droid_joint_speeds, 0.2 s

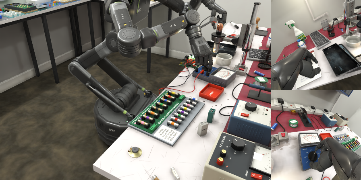R joints 66 52 -58 113 33 -100 107, 545 -291 42, 20 14 -97, 56 -83 0, 29, tips 15 16 124, 15 76 126, 6 44 65, -10 42 58, -22 41 52. L joints 59 33 -40 120 36 -92 56, 531 109 109, 10 -22 -97, -99 2 -11, 6, tips 15 -31 124, 15 -62 126, 6 -44 74, -10 -40 66, -21 -39 60. Torso joints 177. Base. Camera 647 -1301 516, -35 77 -53, 91 41 -1

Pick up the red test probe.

[0.00, 0.00, 0.00, 0.00, 0.00, 0.00, 0.00, 0.68, 0.003, 0.011, 0.001, 0.000, -0.005, 0.000, 0.000, 0.000, 0.016, 0.000, -0.003, 0.019, 0.002, -0.005, 0.011, 0.00, 0.00, 0.00, 0.00, 0.00, 0.00, 0.00, 0.93, 0.000, 0.000, 0.000, 0.000, 0.000, 0.000, 0.000, 0.000, 0.000, 0.000, 0.000, 0.000, 0.000, 0.000, 0.000, 0.000, 0.000, 0.000, 0.00]
